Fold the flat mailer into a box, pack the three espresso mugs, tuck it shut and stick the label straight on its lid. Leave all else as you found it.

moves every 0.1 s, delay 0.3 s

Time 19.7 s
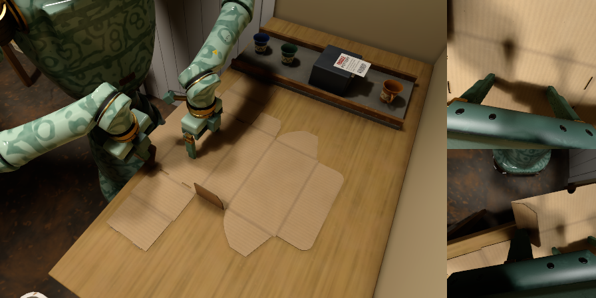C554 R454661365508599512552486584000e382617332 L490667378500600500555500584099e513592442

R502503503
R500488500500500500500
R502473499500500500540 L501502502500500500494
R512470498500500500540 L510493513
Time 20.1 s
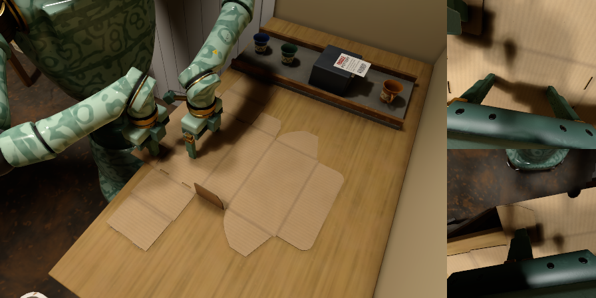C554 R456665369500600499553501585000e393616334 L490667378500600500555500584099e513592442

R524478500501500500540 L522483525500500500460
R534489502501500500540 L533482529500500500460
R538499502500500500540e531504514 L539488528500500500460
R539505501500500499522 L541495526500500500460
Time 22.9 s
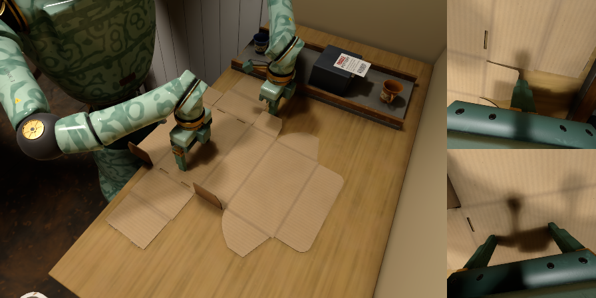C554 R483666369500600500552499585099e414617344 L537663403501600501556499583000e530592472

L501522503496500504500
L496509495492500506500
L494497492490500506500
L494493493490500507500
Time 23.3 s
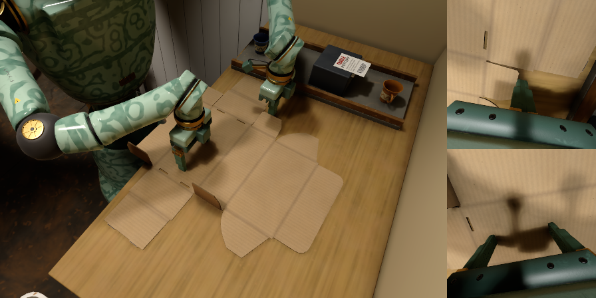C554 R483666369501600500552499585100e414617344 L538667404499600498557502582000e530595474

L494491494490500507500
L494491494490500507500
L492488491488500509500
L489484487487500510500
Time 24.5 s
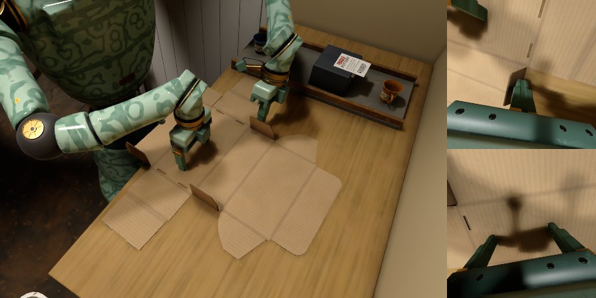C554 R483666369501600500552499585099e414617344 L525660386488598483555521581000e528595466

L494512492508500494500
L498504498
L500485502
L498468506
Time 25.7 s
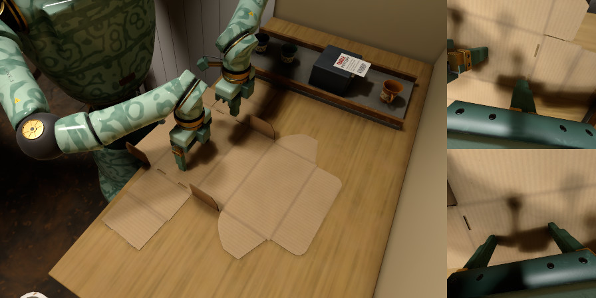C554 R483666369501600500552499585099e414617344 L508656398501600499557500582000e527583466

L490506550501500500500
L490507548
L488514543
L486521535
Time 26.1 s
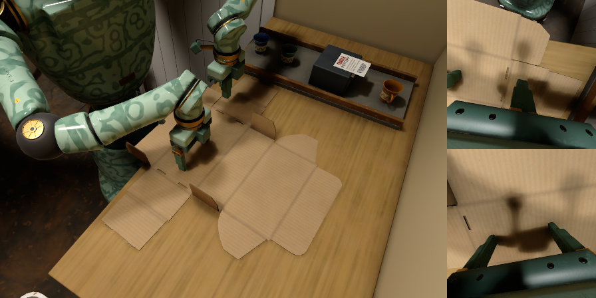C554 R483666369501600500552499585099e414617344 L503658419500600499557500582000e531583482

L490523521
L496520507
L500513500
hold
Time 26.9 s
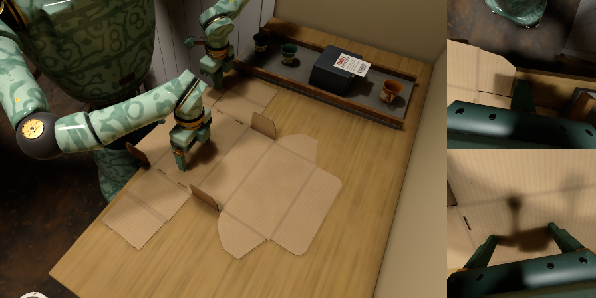C554 R483666369501600500552499585100e414617344 L498668433500600500557500582000e533588491

L494500490
L494493491
L495485492
L495479491
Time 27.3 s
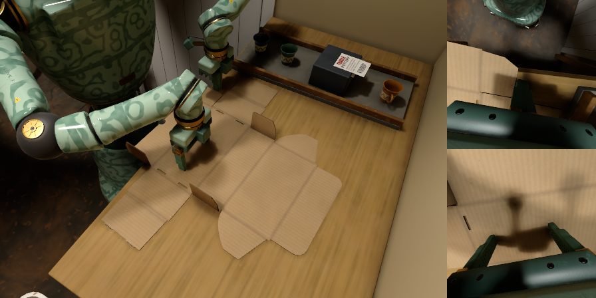C554 R483666369501600500552499585099e414617344 L497668431500600501559499581000e533588488

L495481492
L501501499
L507521506498500501500
L504521502495500503500
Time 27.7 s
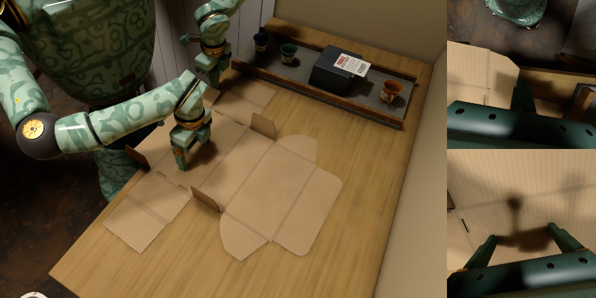C554 R483666368501600500552499585099e414617344 L495661429500600501559499581000e532584485

L496509494492500506500
L493498492491500507500
L495493494491500507500
L497491494490500507500
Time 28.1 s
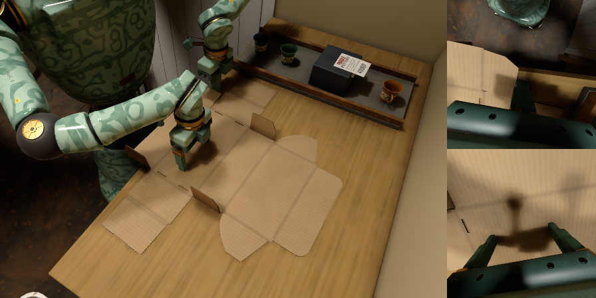C554 R483666368501600500552499585099e414617344 L496668429496600495559506581000e533590490

L496489494490500507500
L494487492488500508500
L491484488487500509500
L487487482
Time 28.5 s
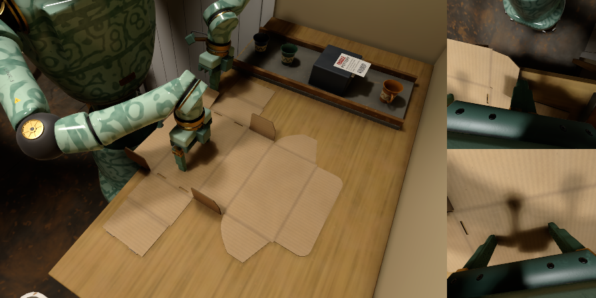C554 R483666368501600500552499585099e414617344 L494664427487597482557522579000e533592499

L482492476499501501500
L480497472506501496500
L480501472510500493500
L480506474512500491500
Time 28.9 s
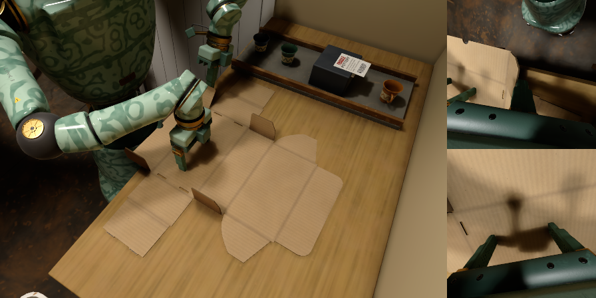C554 R483666368501600500552499585099e414617344 L489659421480594472555535576000e533593498

L481511476513500491500
L484514480513500491500
L489515486512500491500
L494511493507500494500
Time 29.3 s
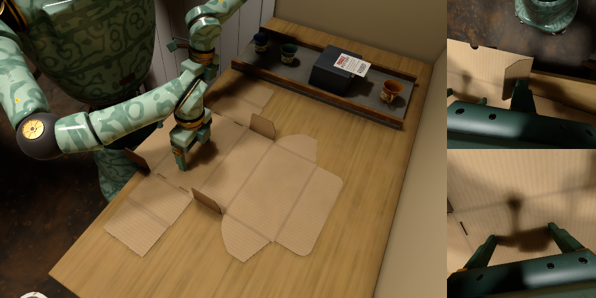C554 R483666368501600500552500585099e414617344 L482662410491599488558514580000e529587470

L498504498
L499490501499500499500
R499503502 L498475503498500498535
R497494504499502501500 L498465505497500496500
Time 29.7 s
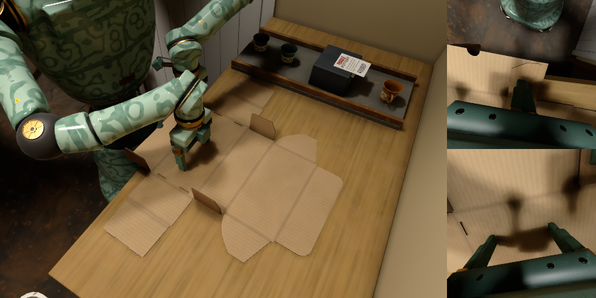C554 R483666368501600500552500585099e414617344 L479665406501600500559500581000e523586457

R494485509499503501500 L499465507496500495540
R490485516499503500500e499492497 L500471515495500494519
R485494523500503500500e497499498 L502480522495500494500
R484504524500503500500 L504496525496500494500
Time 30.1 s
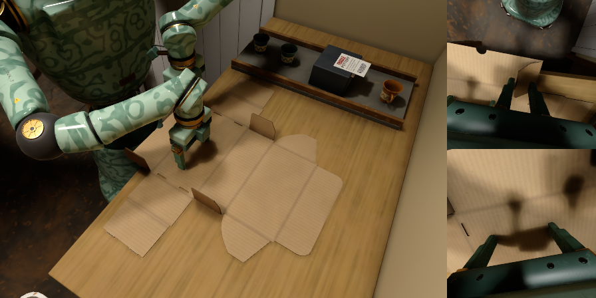C554 R482664370500600500554500584100e414615344 L478654408506600496559500581040e522575459

R486510521500503500500 L506510523496500494500
R492514512 L506523512497500496500
R497516504 L505528502499500497500
R500511501 L503520498
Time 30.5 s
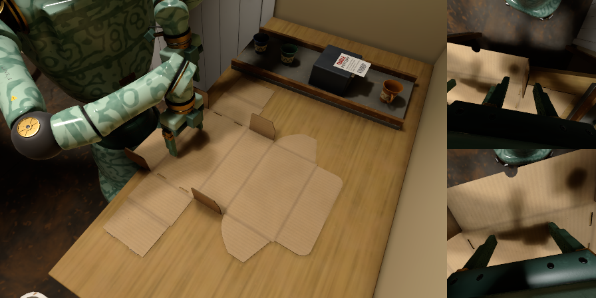C554 R476664379501600499558500582100e413616343 L480651417515598489559500581046e524570465

R500508500500500501500
L501501500
L501500500500500500495
hold
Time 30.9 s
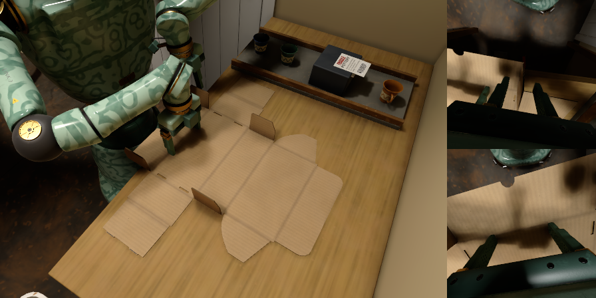C554 R475666380501600500558500581099e412617344 L481658418517598488559499581046e525576463

L501500500500500500495
hold
L500500500500500501495
hold
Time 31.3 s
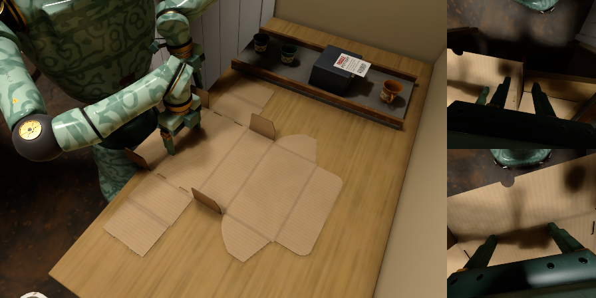C554 R475666380501600500558500581099e413617344 L481658418517598488559499581036e525576463

L501500499500500500495
R500508500
L501500500500500500495
hold
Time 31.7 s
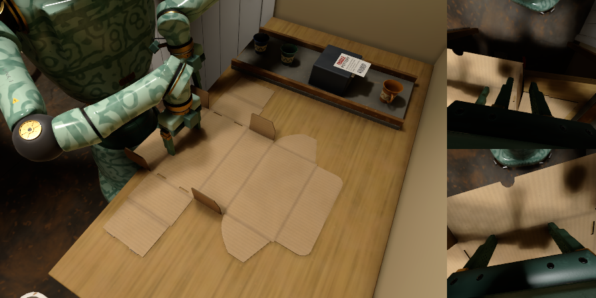C554 R475666380501600500558500581099e413617344 L481659418517598488559500581026e525576463

L500500500500500500495
hold
L500500500500500500495
L501500500
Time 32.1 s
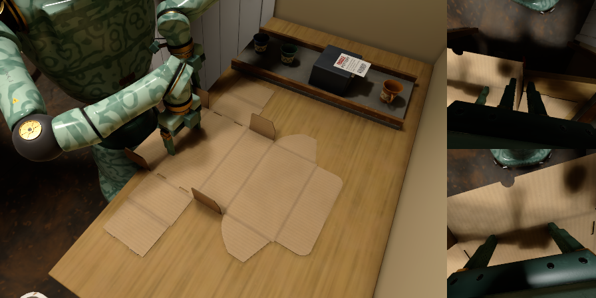C554 R475666380501600500558500581099e412617344 L481659418517598488559500581016e525576463

L501500500500500500497
hold
L501500500500500500497
hold
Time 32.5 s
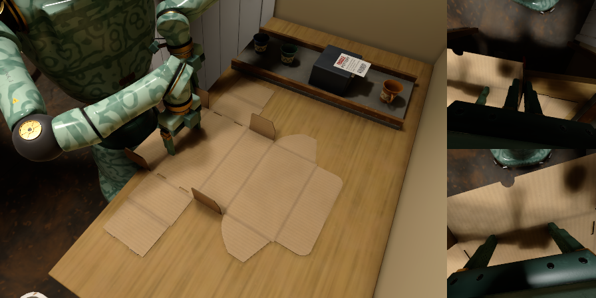C554 R475666380501600500558500581099e413617344 L481659418517598488559500581007e525576463

L502499500501501501500
L508493495505501506500
L514486491509501512500
L516485490511500515500
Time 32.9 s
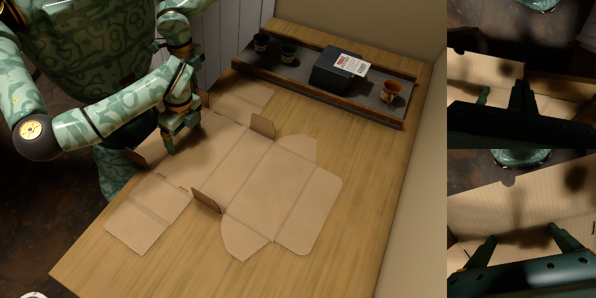C554 R475666380501600500558500581100e413617344 L481658417516598488558500581003e525576464

L513489491511501515500
L511492491511501515500
L511494490511501515500
L512496490510500515500
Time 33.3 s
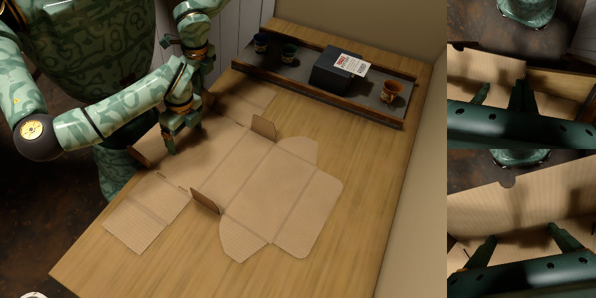C554 R476666380501600500559499581100e413617344 L486654415496600503558500581003e527577469

L512497490510500515500
L512500490510500515500
L512502489510500514500
L513506489506500509500
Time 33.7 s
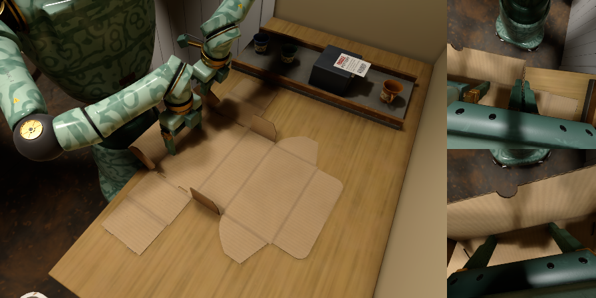C554 R476666380501600500559500581100e413617344 L490652412473594520559500581003e527581466

L514510489
L513512490
L512513490
L511514491
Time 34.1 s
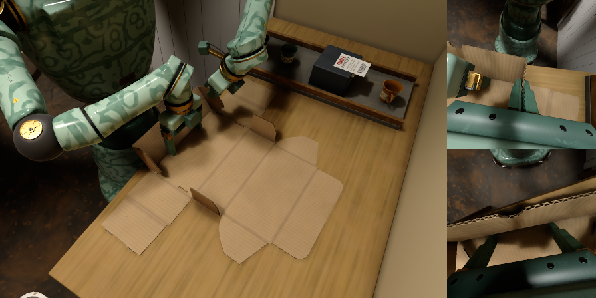C554 R476666380501600500559500581100e413617344 L495652408460587530559499581003e525585460

L510515491
L509516492
L508516493499499500537
L504512496
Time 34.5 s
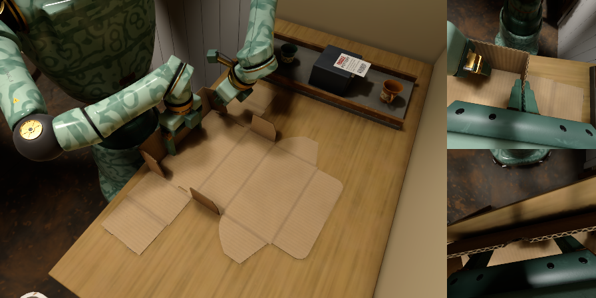C554 R476666380501600500559500581100e413617344 L500656404460587530559499581003e523588457

L501505498498500499500
hold
R499506499 L501497499
R507497493 L507483495498500497500
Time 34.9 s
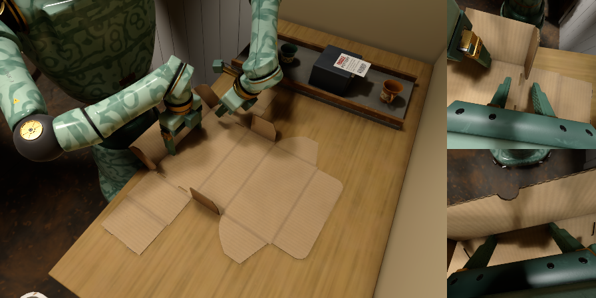C554 R476666380501600500559499581100e413617344 L502660402461587529559500581040e522591455

R518487485 L514469490496500494505
R530486477 L524470484493500491500
R537493474e521497514 L531480478491499488500
R539502472e522503519 L535491473491500487500
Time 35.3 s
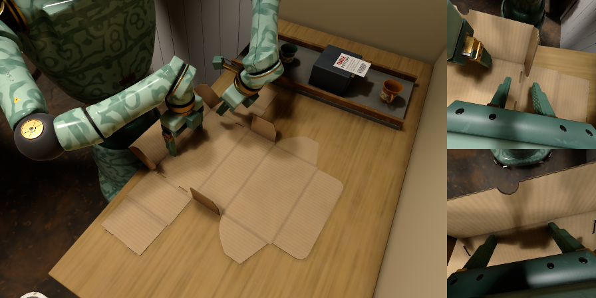C554 R479664377500600500558500581100e415615344 L505654400465590526559500581044e523586456

R535508474 L537497471490500487500
R522513484 L538501471490500486500
R508515494 L535506474490500487500
R501511499 L522521483493500490500
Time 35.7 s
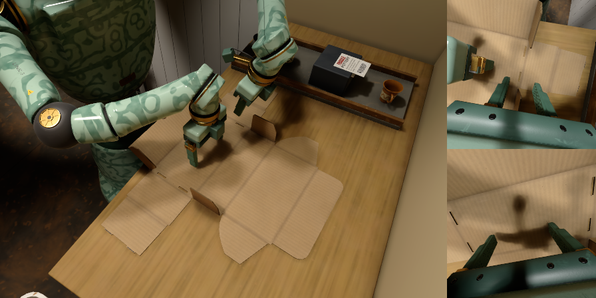C554 R494664366499600500558500581100e424615351 L519648390481597514559500581045e521583453

L509535493496500494500
L503530498498500497500
hold
hold
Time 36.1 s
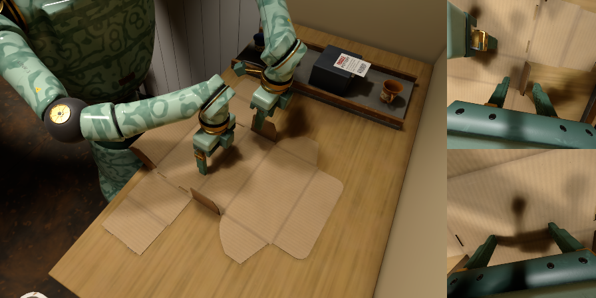C554 R497666365501600500558499581100e425616353 L529655383495600504559500581045e519588450

hold
hold
hold
L501501500
L501502500
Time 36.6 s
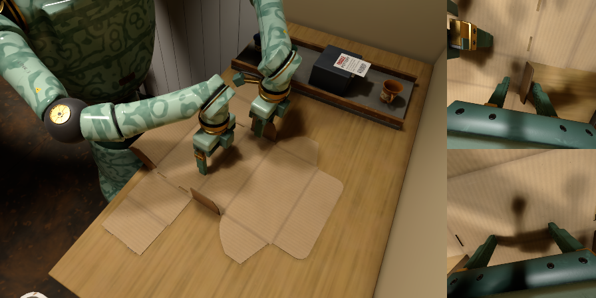C554 R497666365501600500558499581100e425616353 L529658383496600503559500581045e519590450

hold
L501501499
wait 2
L505500499
L510500499500499500495
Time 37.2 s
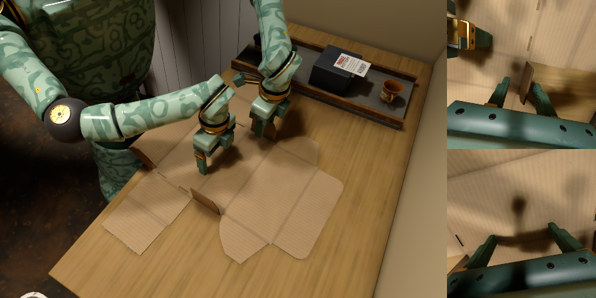C554 R497666365501600500558499581100e425616353 L529659383496600503559500581045e519590450

L508501499
hold
L501500499500500500495
hold
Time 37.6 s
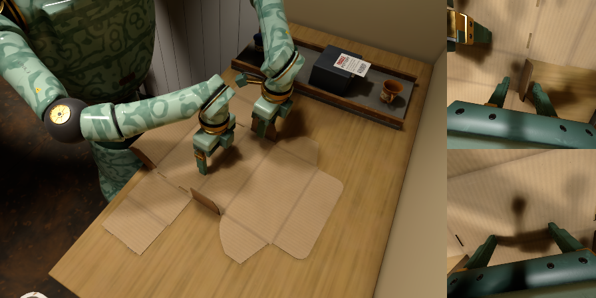C554 R497666365501600500558499581100e425616353 L532659383496600503558500581040e519591450

L501500500500500500495
hold
L500500500500500500495
L500500499
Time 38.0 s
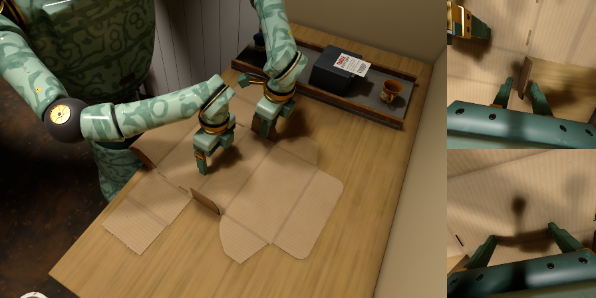C554 R497666365501600500558499581100e425616353 L532659382496600503558500581030e519591450

L501500499500500500495
hold
L500501500500500500495
hold
